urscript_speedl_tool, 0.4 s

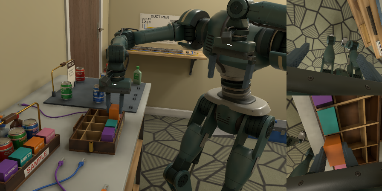R -82 389 872, 0 100 -2, -100 0 7, 35. L 274 211 756, 0 100 0, -67 0 75, 110. Base. Camera 1304, 2 35 94, 100 -6 0

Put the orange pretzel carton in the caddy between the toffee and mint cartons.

speedl(in_tool([0.000, 0.002, 0.073, 0.00, -0.02, 0.00]), a=5) # right
rq_move(179) # right
speedl(in_tool([0.000, 0.000, 0.000, 0.00, 0.00, 0.00]), a=5) # left
rq_move(0) # left
set_base([0.000, 0.000, 0.000])
